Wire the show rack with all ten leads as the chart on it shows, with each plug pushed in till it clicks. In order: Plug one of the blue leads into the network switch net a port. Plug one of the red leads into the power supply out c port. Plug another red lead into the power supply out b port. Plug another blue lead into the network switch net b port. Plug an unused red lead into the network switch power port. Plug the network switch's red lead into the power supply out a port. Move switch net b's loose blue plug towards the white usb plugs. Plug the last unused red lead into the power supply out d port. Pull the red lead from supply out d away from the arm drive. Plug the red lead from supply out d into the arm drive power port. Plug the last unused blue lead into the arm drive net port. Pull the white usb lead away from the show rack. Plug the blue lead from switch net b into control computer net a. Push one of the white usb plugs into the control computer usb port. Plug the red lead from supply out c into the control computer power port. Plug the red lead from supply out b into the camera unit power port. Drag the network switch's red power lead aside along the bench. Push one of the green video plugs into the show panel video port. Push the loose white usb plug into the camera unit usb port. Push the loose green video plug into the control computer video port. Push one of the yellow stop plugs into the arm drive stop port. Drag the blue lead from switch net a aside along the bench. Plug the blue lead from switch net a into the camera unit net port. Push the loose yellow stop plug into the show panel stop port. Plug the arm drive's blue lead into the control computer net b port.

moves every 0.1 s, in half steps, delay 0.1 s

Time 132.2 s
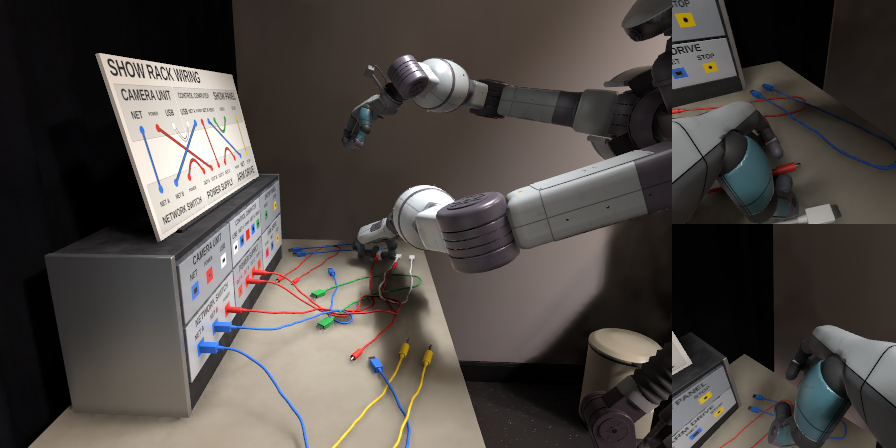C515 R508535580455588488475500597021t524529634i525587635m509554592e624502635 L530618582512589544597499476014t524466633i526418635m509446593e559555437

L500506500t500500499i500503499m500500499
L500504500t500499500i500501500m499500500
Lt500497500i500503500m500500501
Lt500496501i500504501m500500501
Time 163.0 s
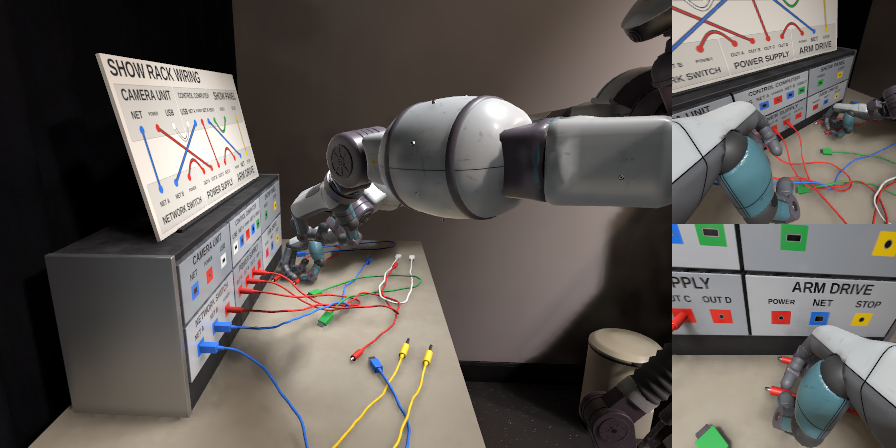C515 R473620542482589459408500540000t524543633i528569636m509555588e597535614 L497568463520588542590500457021t524470633i525413635m509445593e584512340

Rm500500496
Rm500500496
R503498500e496488499
R506494499m500500497e499488502
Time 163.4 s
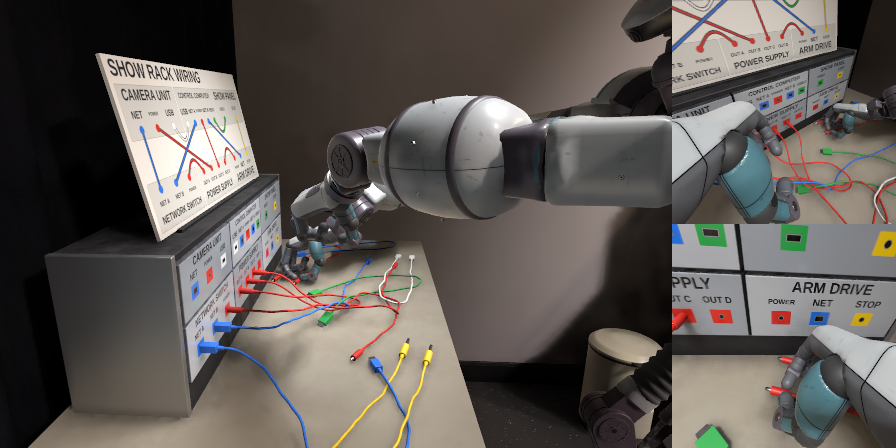C515 R473620542482589459408500540000t524543633i527569635m509555583e597535614 L497568463520588542590500457021t524470633i525413635m509445593e584512340

R508486499e505492507
R516482500500502497500m500501498
R526464493498518496500
R537448486497538495500
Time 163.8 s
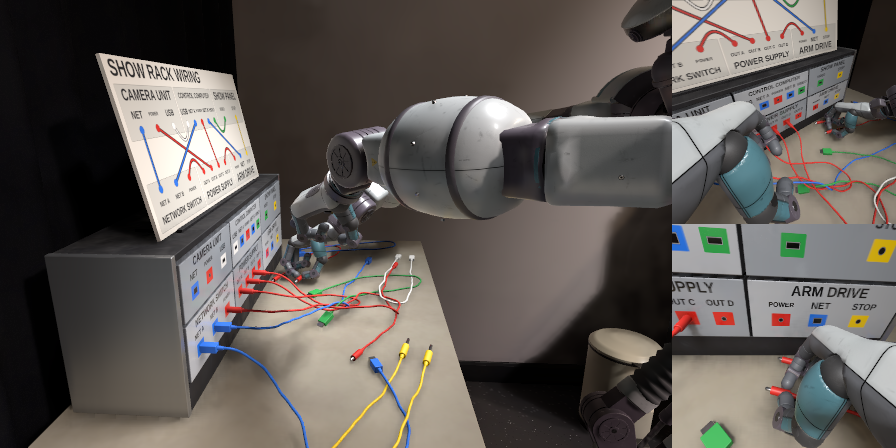C515 R475618541482589459409500541000t524543633i527569635m509555580e598532616 L497568463520588542590500457021t524470633i525413635m509445593e584512340

R536440470495554491500t501504499i501495498e489492491
R527438453493566489500t501505498i501494497e460492463
R515442436493572489500t501506498e437494437
R503450428492572491500t501507497i502493496e422500415
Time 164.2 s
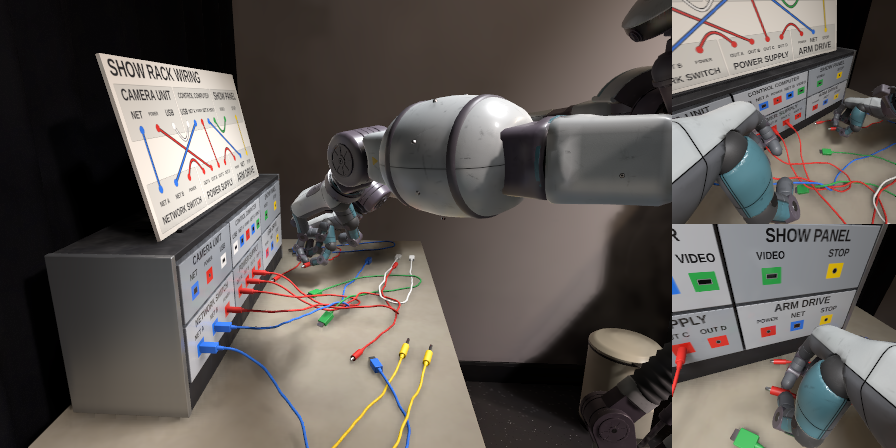C515 R482605536471588463430507571000t524543633i527568636m509556579e597531614 L497568463520588542590500457021t524470633i525413635m509445593e584512340

R486458425491572493500t501508497i502492495e414502396
R471470431491574493500t501509496i502491494e412506379
R451490446491570493500e421514374
R439510464491562495500t501510496i501490494e436520381
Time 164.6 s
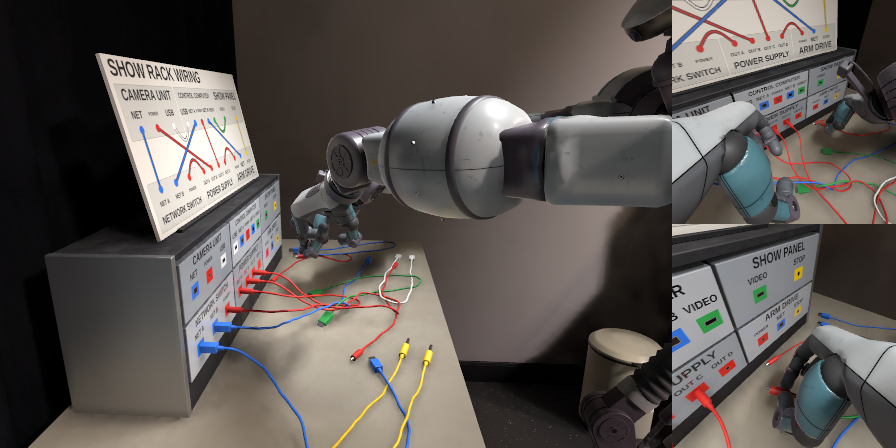C515 R479596522458587475477516596000t525543633i528568636m509556579e580532595 L497568463520588542590500457021t524470633i525413635m509445593e584512340

R443520485494542498500e457520410
R454520497500520500500e477508446
R469514504502508501500
R480508502
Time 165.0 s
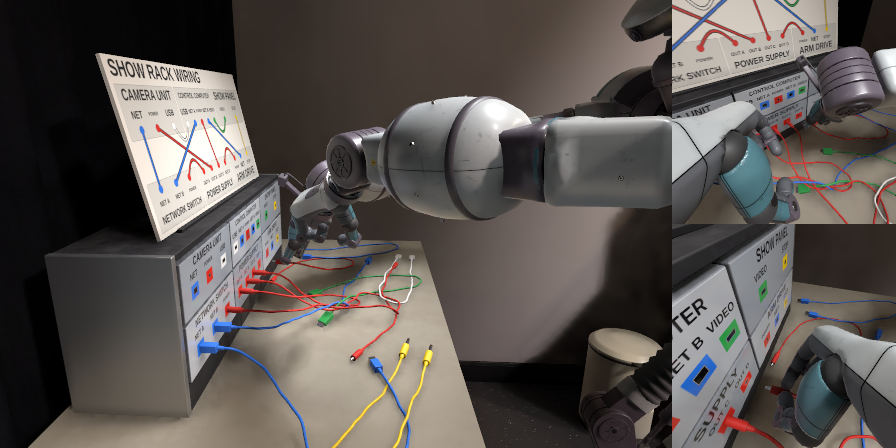C515 R467599518454588485508521597000t524543633i527568635m509556579e571535576 L496568463520588542590500457021t524470633i525413635m509445593e584512340

R490506500t501508496i502491495
R494504498t500505498i501494497m500500499 L500500500
Rt500504499
hold
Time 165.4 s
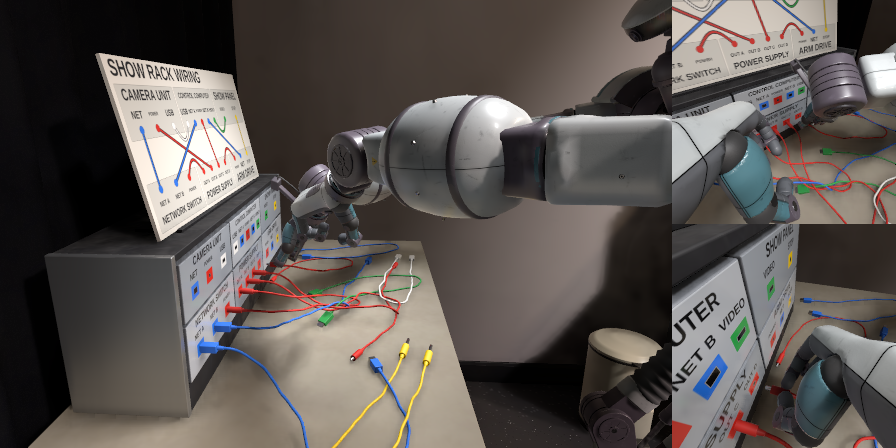C515 R464600518453587486509520597000t524543633i527568635m509556579e570536573 L497568463520588542590500457021t524470633i525413635m509445593e584512340

Ri501495497
hold
hold
hold
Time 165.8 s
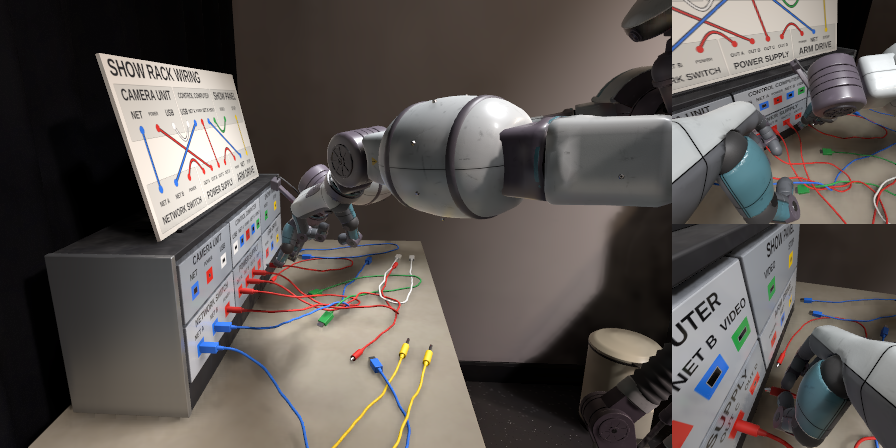C515 R464600518453587486509520597000t524543634i527568636m509556578e570536573 L497568463520588542590500457021t524470633i525413635m509445593e584512340

Rt501505498i501494497
hold
R499500502
R497500500501500498500
R496498502504500495500
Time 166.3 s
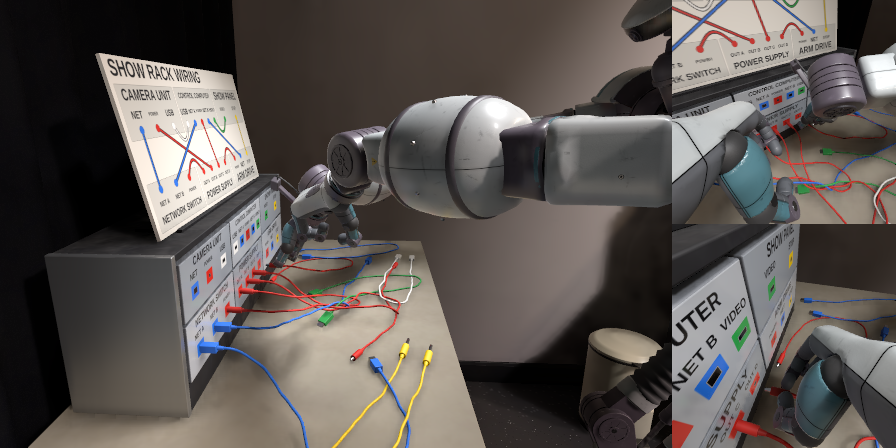C515 R464600518453587486509520597000t524543633i527568636m509556578e570536573 L497568463520588542590500457021t524470633i525413635m509445593e584512340

R493498502508500493500
R489498504512500492500
R488500503512500492500t501504498
R489498501511500493500
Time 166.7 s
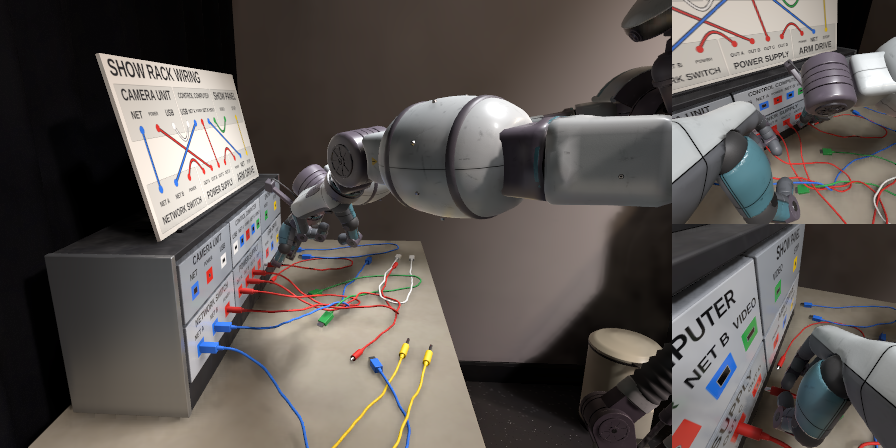C515 R462600519457590491510515598000t524543633i527568636m509556578e568535569 L497568463520588542590500457021t524470633i525413635m509445593e584512340

R490500503
R492500501i501495497
R492500501
R493500499500502500500
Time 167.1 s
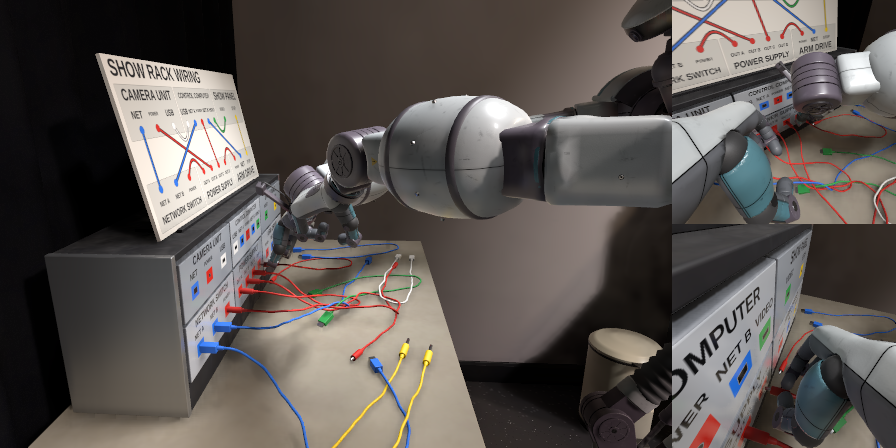C515 R460600519460592495510510599000t524543633i527568636m509556578e566534564 L497568463520588542590500457021t524470633i525413635m509445593e584512340

R494500501
R496500499502502501500i501494496
Rt501506498i502493496
R497500500500502500500t501507497
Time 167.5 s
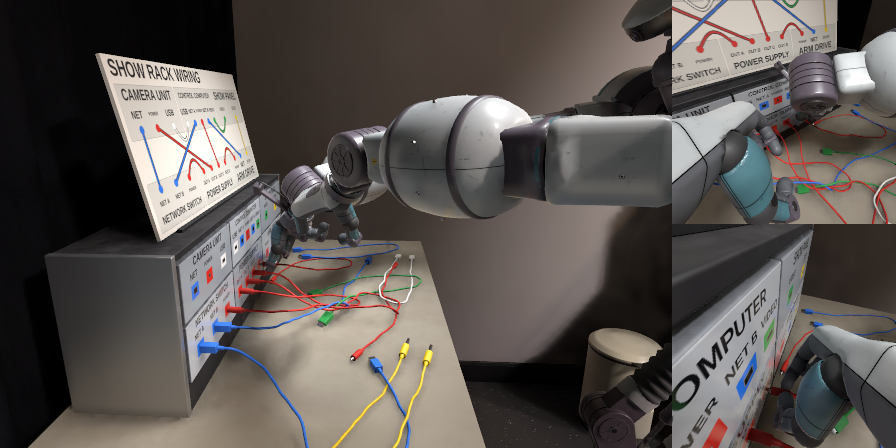C515 R459600520460592496511510599000t524543633i527568636m509556578e566534563 L497568463520588542590500457021t524470633i525413635m509445593e584512340

Rt502508497i502492495
Rt502509496i501490494
Rt502510496
Rt503513495i502487492m500500501
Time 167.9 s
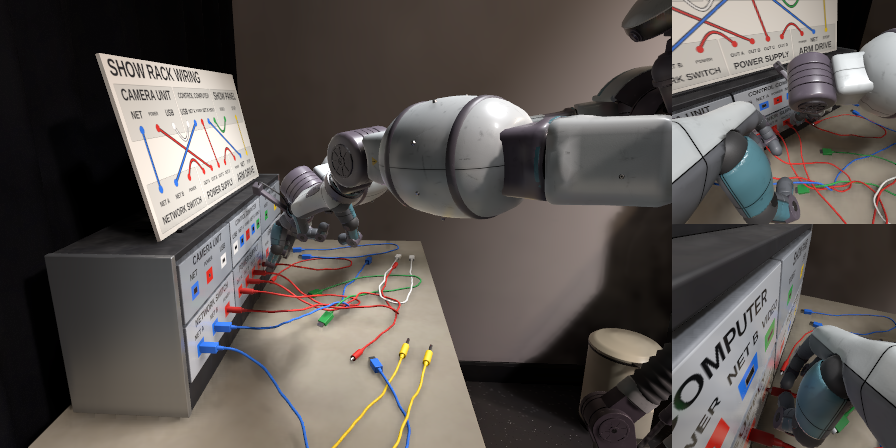C515 R459600519460592496512510599000t523543633i527568636m509556578e566534563 L497568463520588542590500457021t524470633i525413635m509445593e584512340

R499500502500502500500t504521489i505480486m500500502
R497500500500504500500t505526485i506476481
R496502499500510500500i506475481m500500501
R493502499500512500500t505527485m500500499
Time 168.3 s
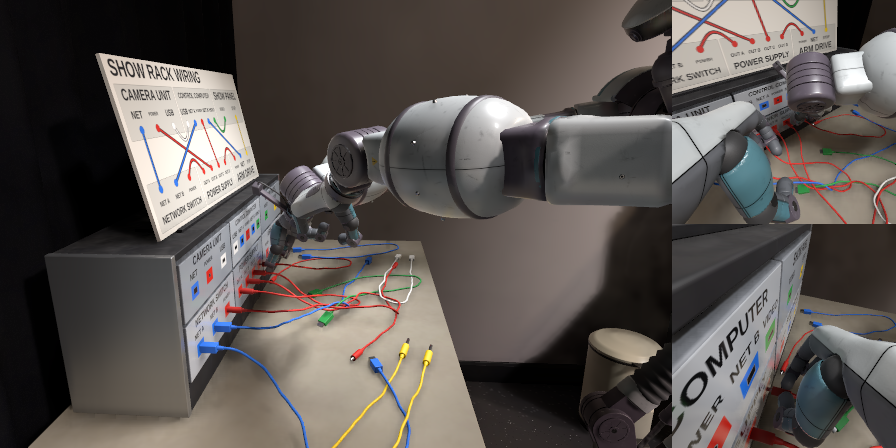C515 R459600519460592497514510599000t524543633i527568636m509556580e565534561 L497568463520588542590500457021t524470633i525413635m509445593e584512340

R490500500500510497500
R486500502500508497500
R483502505
R481502505
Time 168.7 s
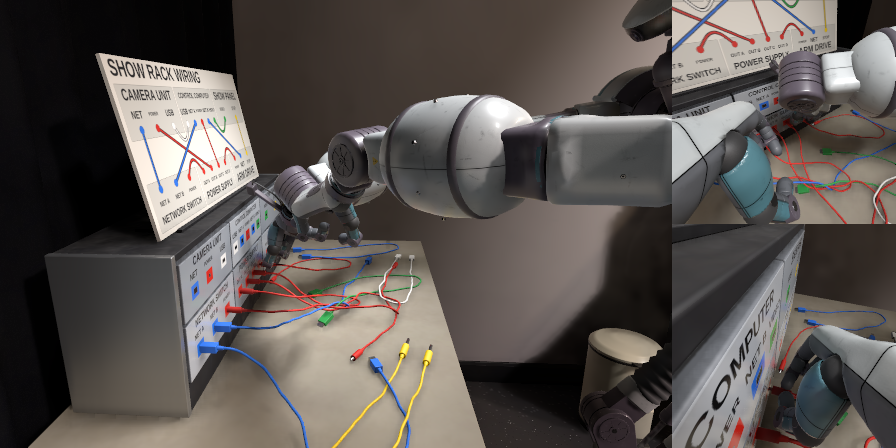C515 R458600518461592499520510598000t523544634i527568636m509556579e564534557 L497568463520588542590500457021t524470633i525413635m509445593e584512340

R481502505
R478502505t506526484
R481502505
R478502505
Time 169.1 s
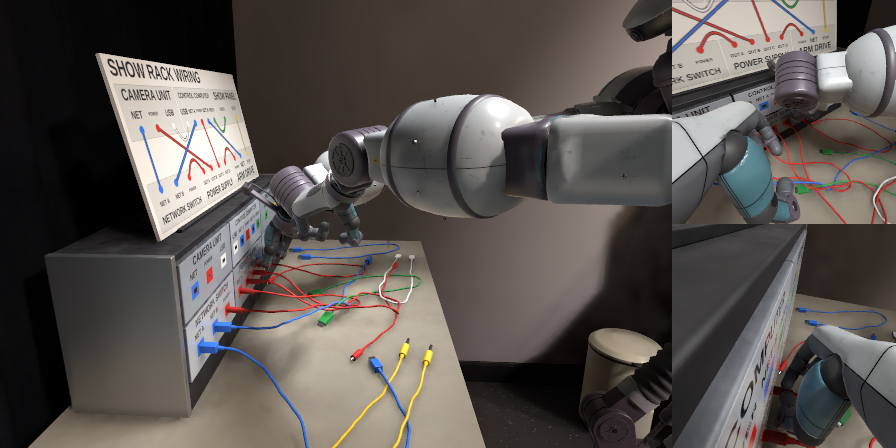C515 R457600519461592499520509597000t522545633i527569636m509556579e564534555 L497568463520588542590500457021t524470633i525413635m509445593e584512340

R497504500500500500500
R499502502
hold
hold
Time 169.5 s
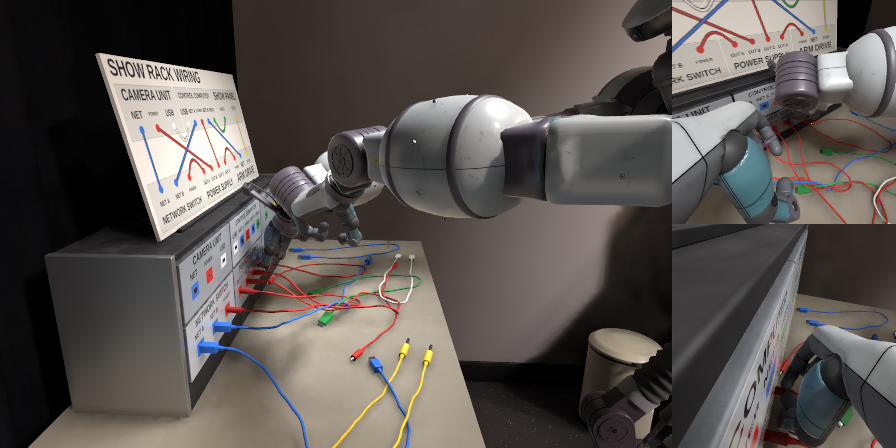C515 R456600519461592499520509598000t521545633i527569637m509556579e564535556 L497568463520588542590500457021t524470633i525413635m509445593e584512340

hold
hold
R499502502
hold
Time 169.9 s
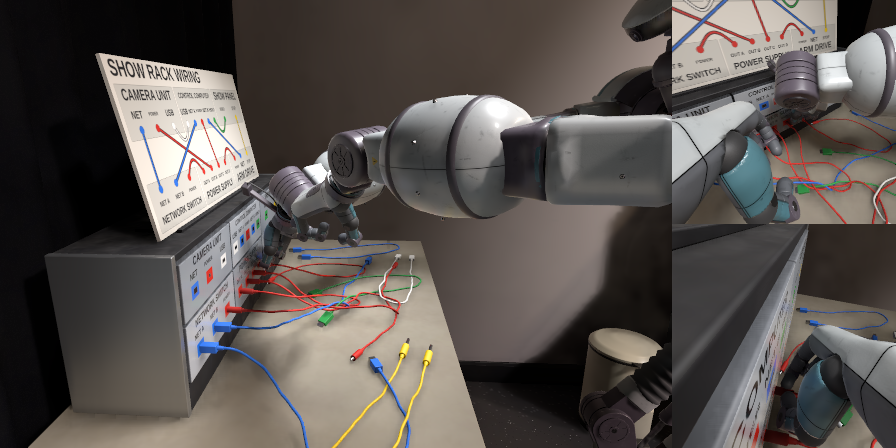C515 R456600519461592499520509598000t521545633i527568637m509556579e564535556 L497568463520588542590500457021t524470633i525413635m509445593e584512340

hold
hold
hold
R500500500
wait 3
Rt504516491i503483489
Rt501503499i501497499
Rt500499500i499500500
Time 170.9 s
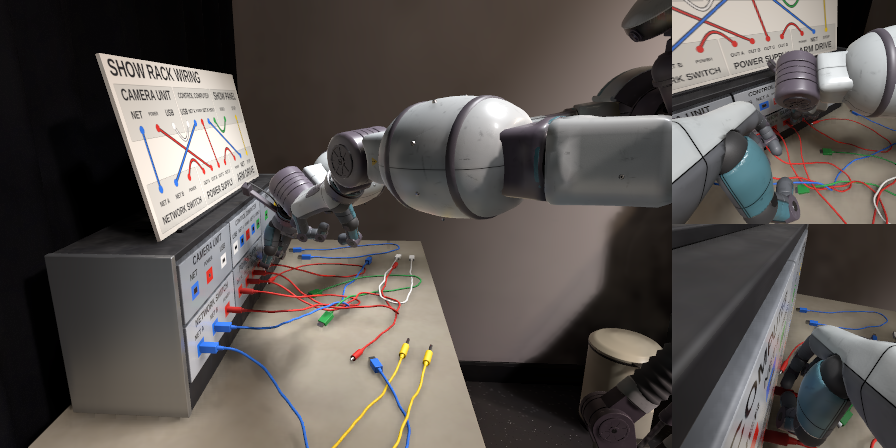C515 R456600519461592499520509597000t521545633i528568637m509556579e564535556 L497568463520588542590500457021t524470633i525413635m509445593e584512340

Ri499501500
Rt500499500i499501500
Rt500499500i500502500
Rt500495500i499505500
Rt502492500i499510498m500499506
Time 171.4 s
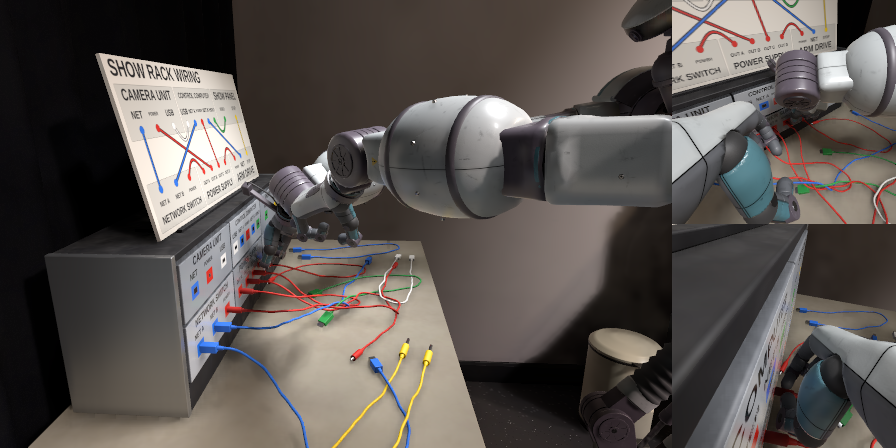C515 R456600519461592499520509597000t521543633i527571637m509556579e564535556 L497568463520588542590500457021t524470633i525413635m509445593e584512340

Rt503494500i499508498m500500507
Rt503499500i500503499m500500507
Rt502500500i500501500m500500507
R500498503t501501500m500499506
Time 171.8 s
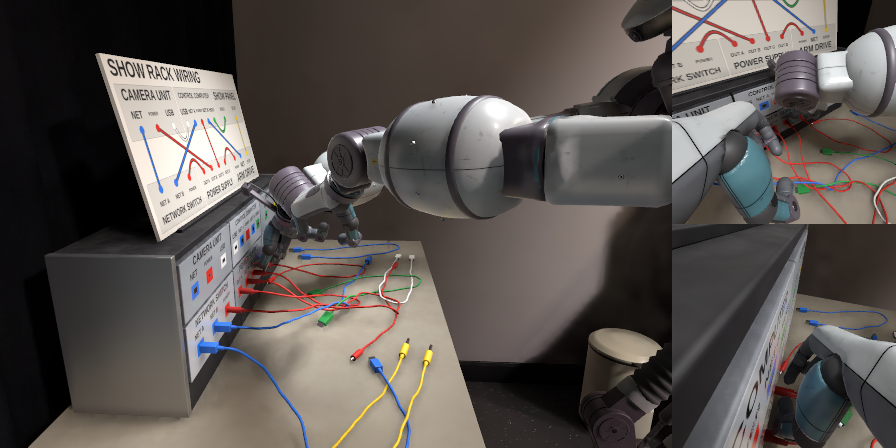C515 R456600519461592499520509597010t523537633i526579635m509555585e564535555 L497568463520588542590500457021t524470633i525413635m509445593e584512340

R503492502m500499505
R507484501500502500500m500500503
R516474502t500498500i500502500
R529460515
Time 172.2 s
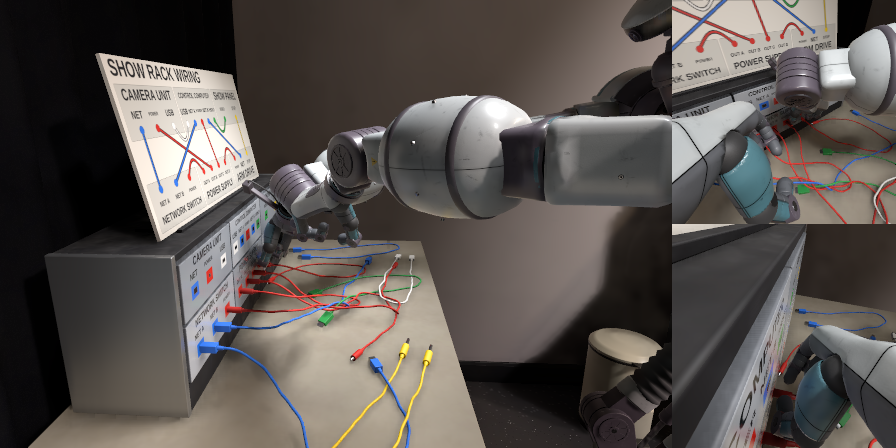C515 R457598519461592499521509597009t524538633i526579635m509554592e564534557 L497568463520588542590500457021t524470633i525413635m509445593e584512340

R536458539
R533478575500500500500e525484584
R523502600502490501500
R514518605503470505500
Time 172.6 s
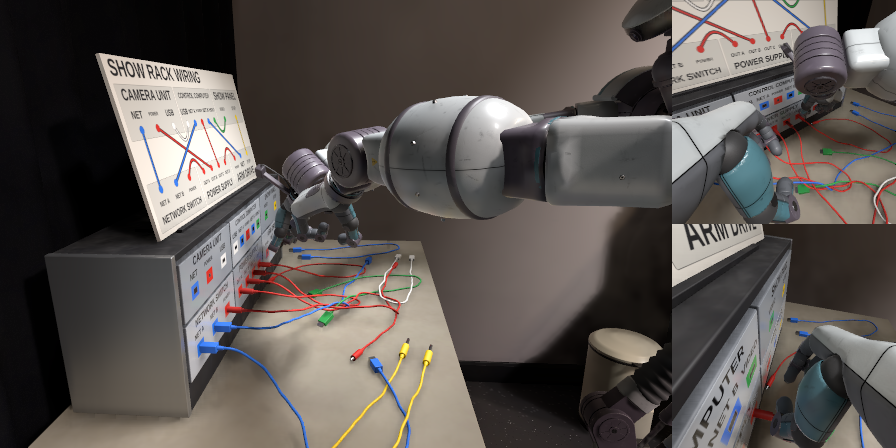C515 R464591527460592500521509597012t524536633i526581635m509554593e567531569 L497568463520588543590500457021t524470633i525413635m509445593e584512340

R509524599504450508500e568500630
R509524591504436511500e581494636
R510522587504430514500e592496632
R510528584503428515500e600502622
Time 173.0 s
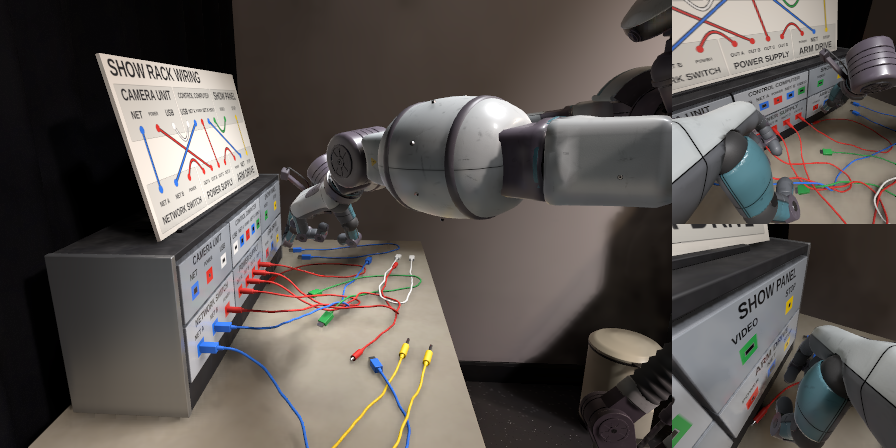C515 R466596548458590489488506599012t524536633i526581635m509554593e581531596 L496568463520588543590500457021t524470633i525413635m509445593e584512340

R506534579500428516500e599506607
R505550568499430514500e587510584
R503552548497442513500
R503540525495466509500
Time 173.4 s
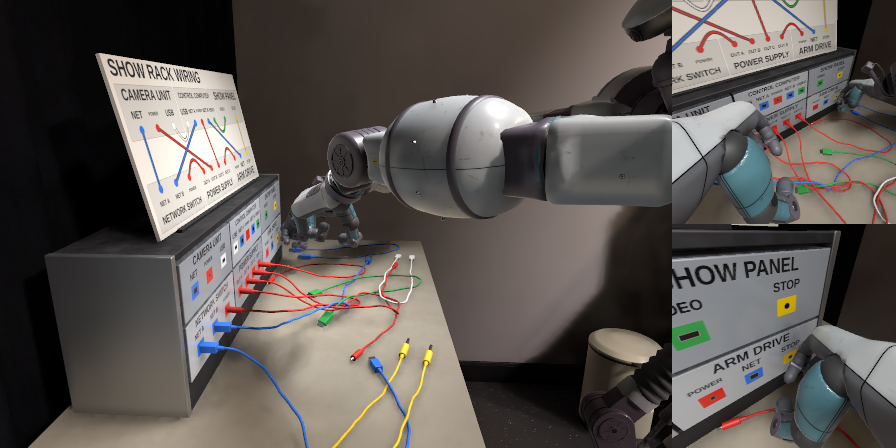C515 R467605565462586467435501576012t524536633i526581635m509554593e603532620 L497568463520588542590500457021t524470633i525413635m509445593e584512340

R499526507
R497514500498498503500
R498508499
hold
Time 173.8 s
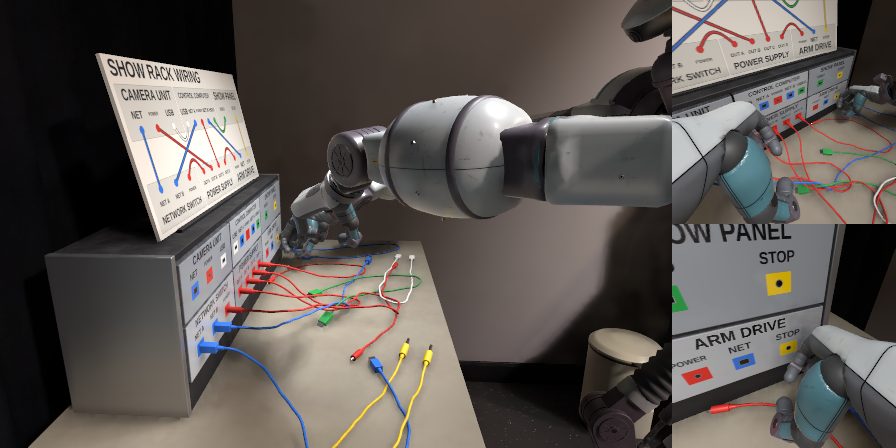C515 R468610566463585462428500570012t524536633i526581635m509554593e605534621 L497568463520588543590500457021t524470633i525413635m509445593e584512340

Ri499500500
hold
R500500500
R500502500
R500508500
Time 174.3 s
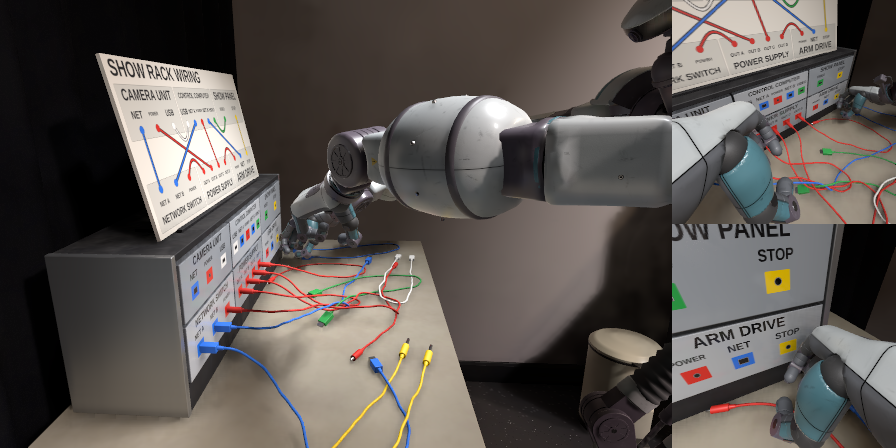C515 R468611566462584462428500570012t524535633i526581635m509554593e605535621 L497568463520588542590500457021t524470633i525413635m509445593e584512340

R500516500501498498500
R500522500
R500526497
R500528497
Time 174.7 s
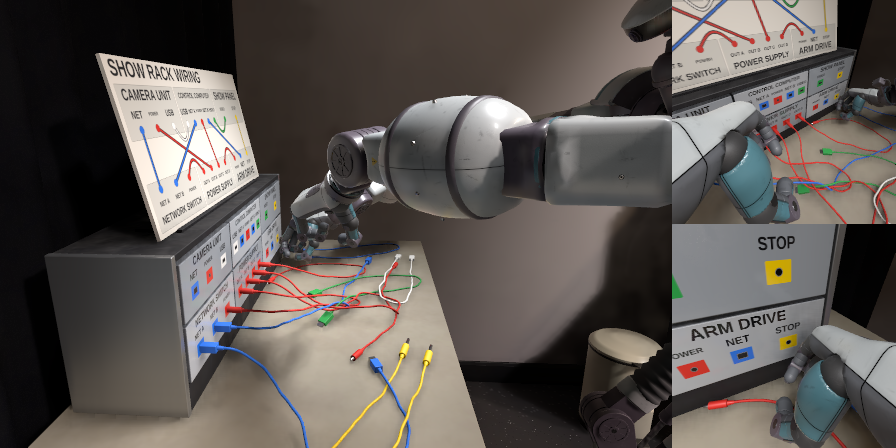C515 R468614566464585462428500569012t524535633i526581635m509554593e604537620 L497568463520588542590500457021t524470633i525413635m509445593e584512340

R498524499e495506493
R500518500
R498508499500498500500
R500506500
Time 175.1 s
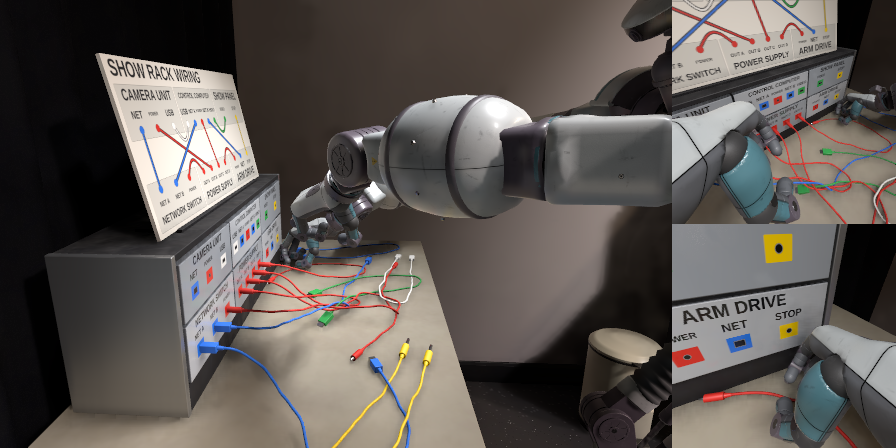C515 R468618566463585462428500569012t524535633i526581635m509554593e604538619 L497568463520588542590500457021t524470633i525413635m509445593e584512340

hold
R500500500
Rt500503500i500497500
Rt500505500i501495500
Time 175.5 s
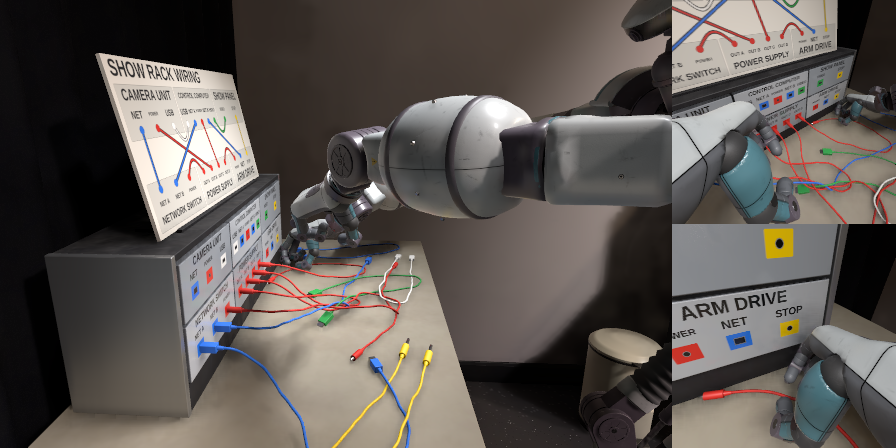C515 R468619566464585461427500568012t524536633i526581635m509554593e604538619 L497568463520588542590500457021t524470633i525413635m509445593e584512340

Ri501495500
Ri501495500
Rt500502500i500495500
Rt500502500i500495500
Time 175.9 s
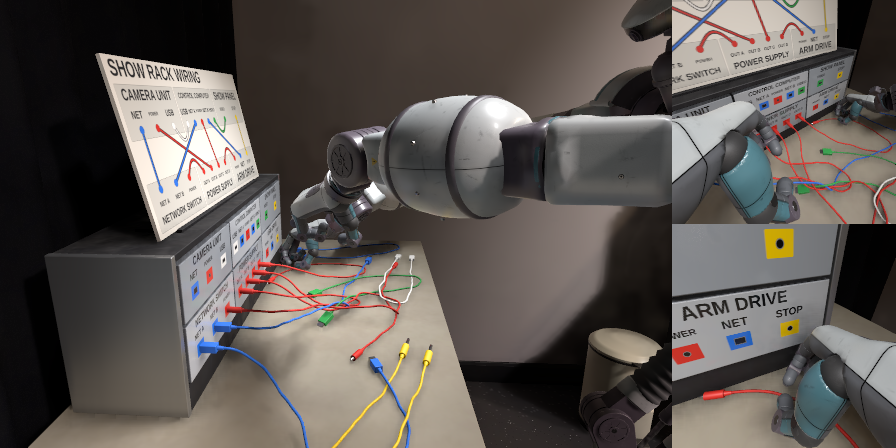C515 R468619566464585461427500568004t524540633i527575636m509554593e604538619 L497568463520588542590500457021t524470633i525413635m509445593e584512340

Rt500503500i500495500
Rt500504500i501495500
Rt500504500i501495500
Rt500504500i501496500
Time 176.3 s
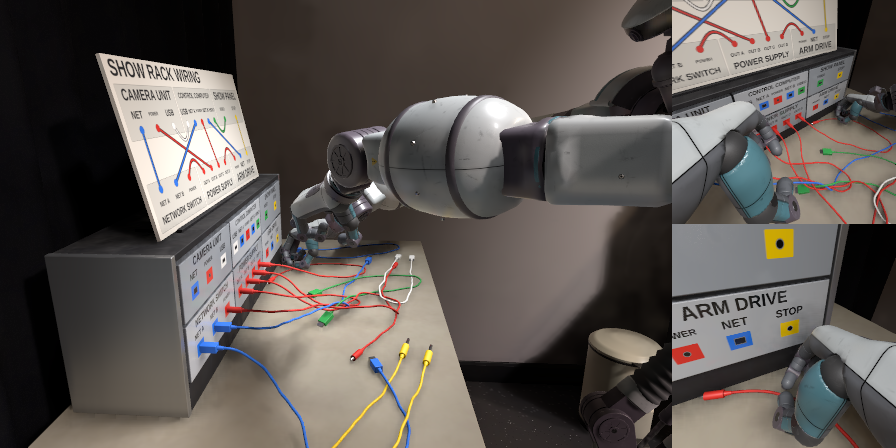C515 R468619566464585461427500568000t524544633i528568636m509554593e604538619 L497568463520588542590500457021t524470633i525413635m509445593e584512340

Rt500504500
Rt500504500
Rt500505500
Rt500501499i500498499
Rt500502498i500496498m500500497
Ri500497498m500499496
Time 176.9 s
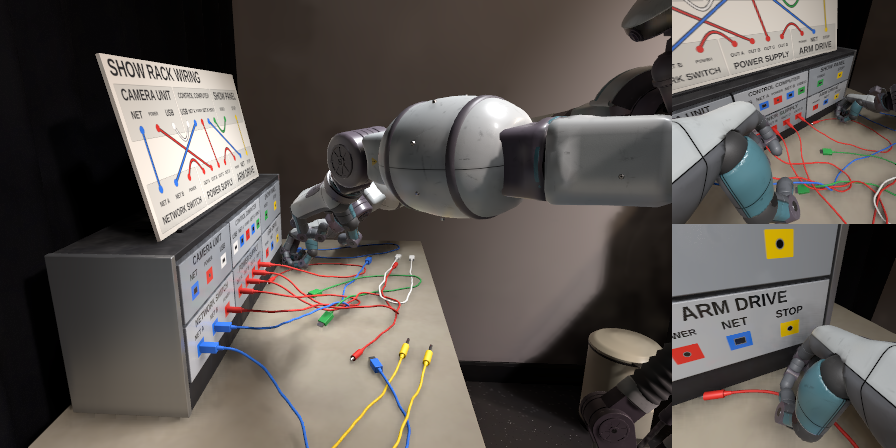C515 R468619566464585461427500568000t524549634i528566636m509554593e604538619 L497568463520588542590500457021t524470633i525413635m509445593e584512340

hold
R503500500m500500496
R507498501
R514494501500502500500m500501497
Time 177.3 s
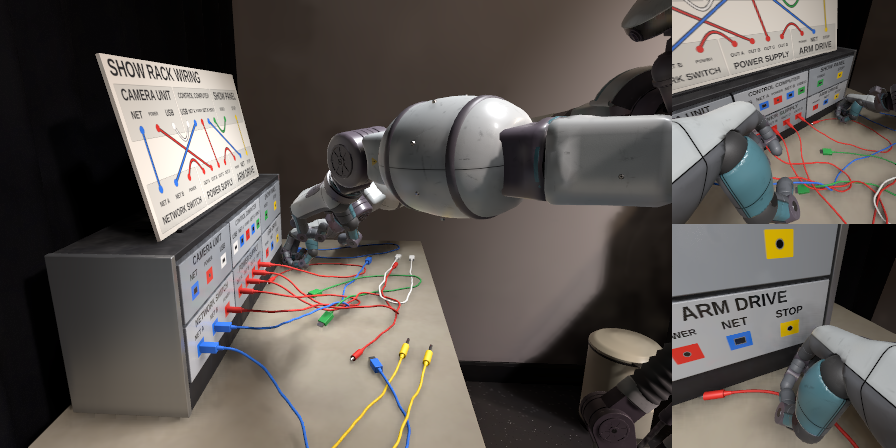C515 R468619566464585461427500568000t524548633i528565635m509554587e604538619 L497568463520588542590500457021t524470633i525413635m509445593e584512340

R525488504
R532486505t500501499m500500499
R536486506
R537486504i500499499e525486523
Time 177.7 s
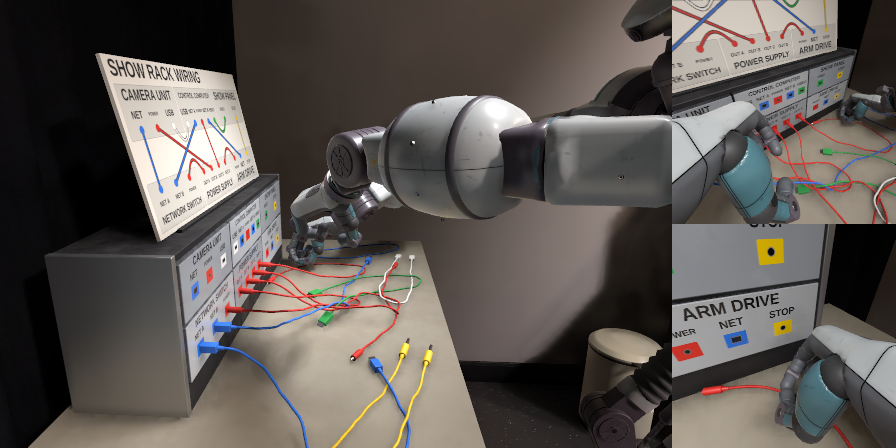C515 R472617567463585462428500569000t524548633i528565635m509555585e608537622 L497568463520588543590500457021t524470633i525413635m509445593e584512340

R536486506
R537486504
R539490505
R539492505
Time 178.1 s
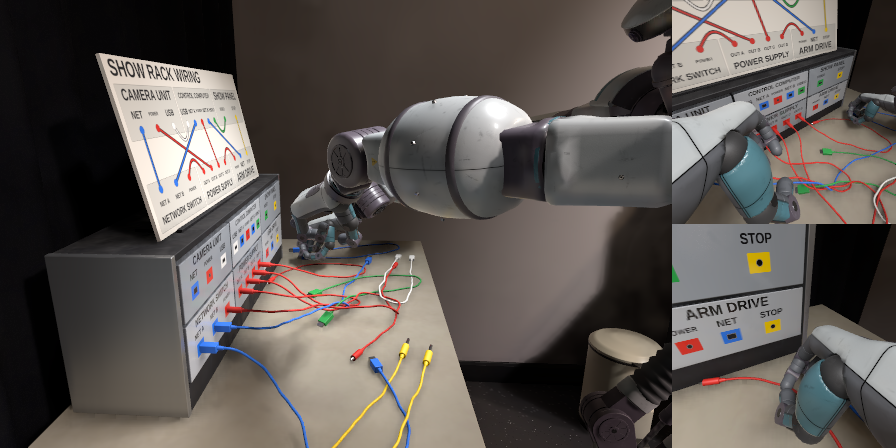C515 R481614568463585462428500569000t524548633i528565635m509555585e614535627 L497568463520588543590500457021t524470633i525413635m509445593e584512340

R538494507
R538496507e526486518
R539498508e531490519
R539498508e534496519
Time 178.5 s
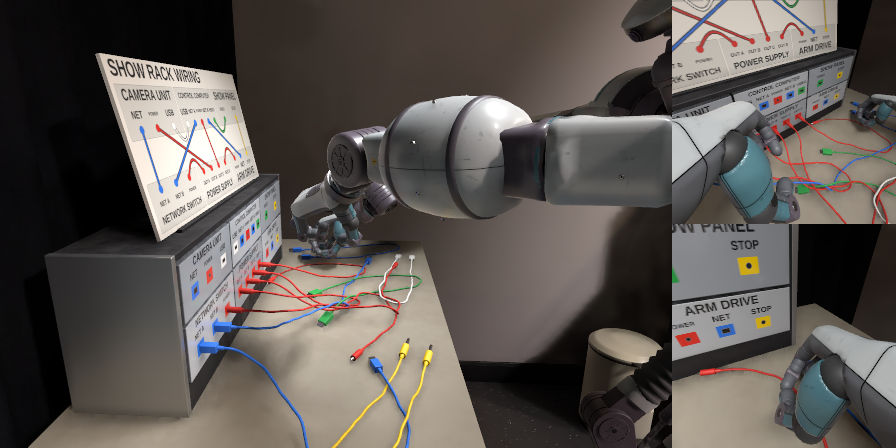C515 R490612569463585462428500569000t524548632i528565635m509555585e622533633 L497568463520588543590500457021t524470633i525413635m509445593e584512340

R539502508e530496516
R538500507e530494516
R539500508e530494516
R541500507e529492515
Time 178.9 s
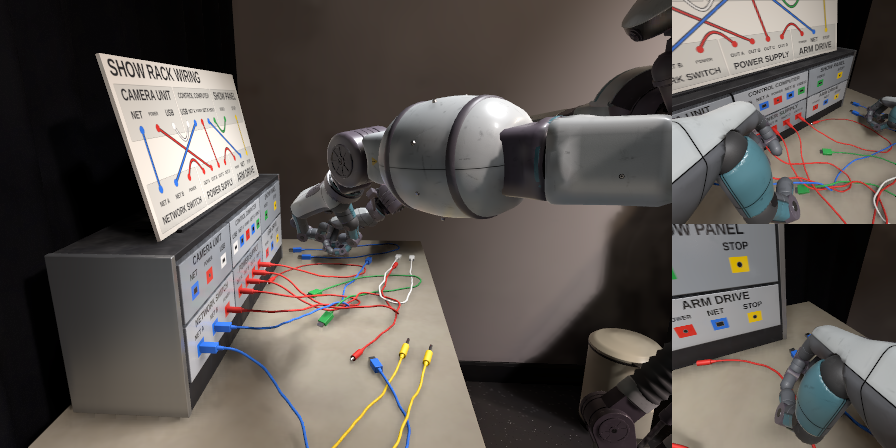C515 R498612571463585462428500569000t524548632i528565635m509555585e627533635 L497568463520588543590500457021t524470633i525413635m509445593e584512340

R539498508e532494515
R539498508e530492514
R539502508e534496515
R538500507e533496513
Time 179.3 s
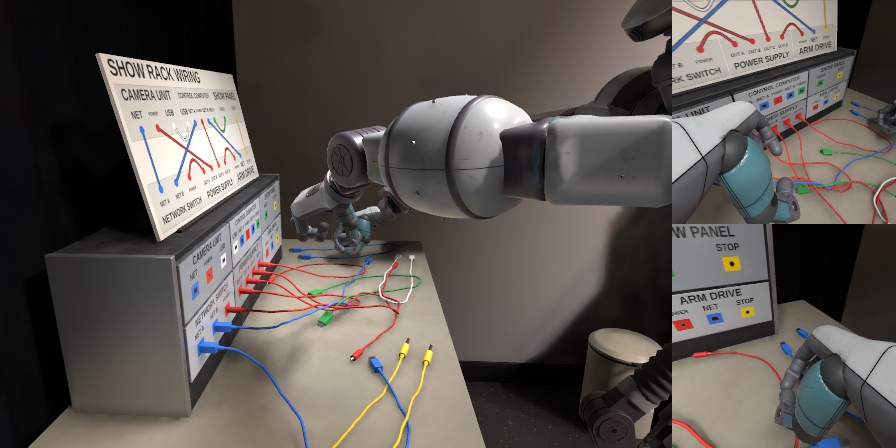C515 R506612572463585462428500569000t524548632i528565635m509555585e634531639 L497568463520588543590500457021t524470633i525413635m509445593e584512340

R538500507
R539498508
R539498508
R539500508
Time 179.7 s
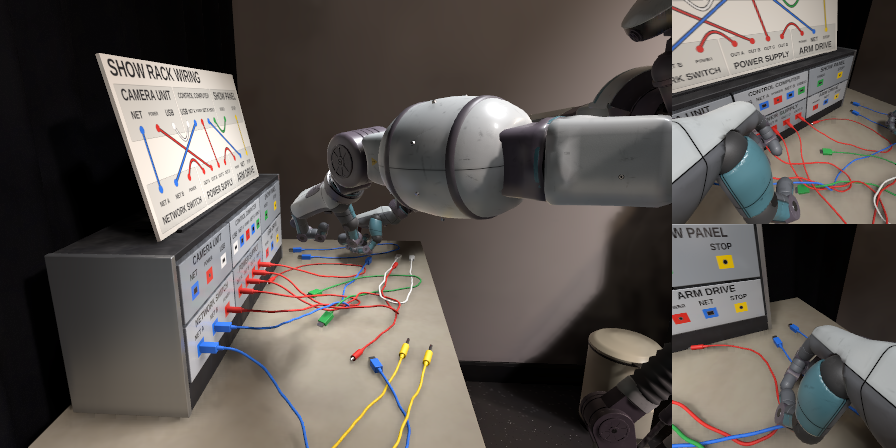C515 R515611574463585462428500569000t524548632i528565635m509555585e641530642 L497568463520588543590500457021t524470633i525413635m509445593e584512340

R538500507
R535500507
R528500504
R516500502i500499500
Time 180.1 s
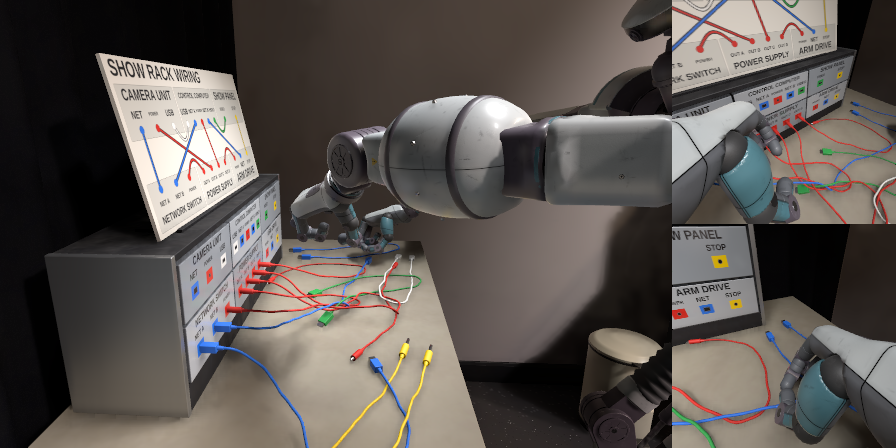C515 R523611576463585462428500569000t524548632i528565635m509555585e648529644 L497568463520588543590500457021t524470633i525413635m509445593e584512340

R507500501t500497500i499505500m500500502
Rt500490502i498512501m500501504
Rt500487502i498515500m500502505
Rt500490500m500500503
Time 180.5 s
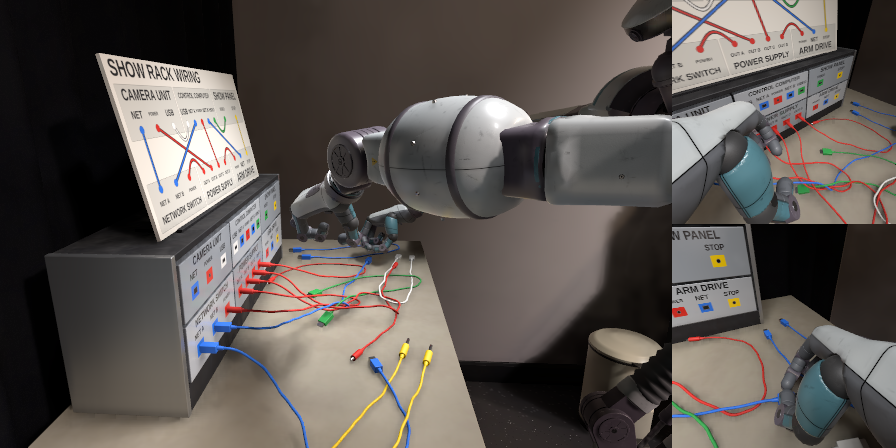C515 R525611576463585462428500569000t524545633i527570635m509555587e650529645 L497568463520588543590500457021t524470633i525413635m509445593e584512340

Rm500499504
hold
hold
R497480500
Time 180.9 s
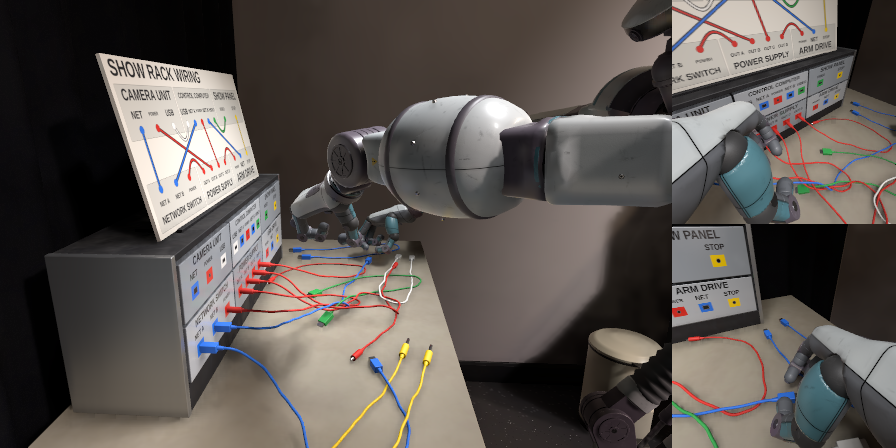C515 R525611576463585462428500569012t524535633i526581635m509554593e650529645 L497568463520588542590500457021t524470633i525413635m509445593e584512340

R493428499e506472505
R494402498e512466507
R503434500e512478504
R507478501
